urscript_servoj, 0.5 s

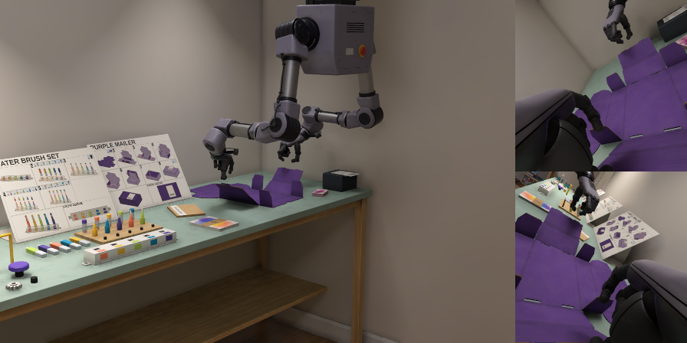R joints -11 11 103 55 -70 -69, 371 -190 126, 9 19 -98, 43 88 21, 25, tips 15 19 109, 23 74 110, 5 43 74, -11 40 66, -27 38 60. L joints -14 18 104 61 -65 -67, 359 229 126, 10 -18 -98, -48 85 -21, 25, tips 16 -19 108, 23 -74 109, 5 -44 74, -11 -40 66, -27 -38 60. Torso joints 751. Base. Camera -1495 2268 693, 63 -76 -19, -77 -64 0
servoj([-0.1855, 0.1888, 1.8018, 0.9646, -1.2299, -1.1990]) # right
rq_move(189) # right
set_thumb([0.015, 0.019, 0.109]) # right
set_index([0.023, 0.074, 0.110]) # right
set_middle([0.005, 0.043, 0.074]) # right
set_ring([-0.011, 0.040, 0.066]) # right
set_little([-0.027, 0.038, 0.060]) # right
servoj([-0.2447, 0.3160, 1.8212, 1.0695, -1.1317, -1.1609]) # left
rq_move(188) # left
set_thumb([0.016, -0.019, 0.108]) # left
set_index([0.023, -0.074, 0.109]) # left
set_middle([0.005, -0.044, 0.074]) # left
set_ring([-0.011, -0.040, 0.066]) # left
set_little([-0.027, -0.038, 0.060]) # left
set_torso([0.751])
set_base([0.000, 0.000, 0.0000])

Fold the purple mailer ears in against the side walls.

servoj([-0.1994, 0.1293, 1.8243, 0.9970, -1.2737, -1.2549]) # right
rq_move(162) # right
set_thumb([0.015, 0.011, 0.114]) # right
set_index([0.023, 0.083, 0.117]) # right
set_middle([0.005, 0.044, 0.075]) # right
set_little([-0.027, 0.038, 0.059]) # right
servoj([-0.0934, 0.2586, 1.6552, 1.0672, -1.2382, -1.2373]) # left
rq_move(211) # left
set_thumb([0.016, -0.025, 0.108]) # left
set_index([0.023, -0.069, 0.109]) # left
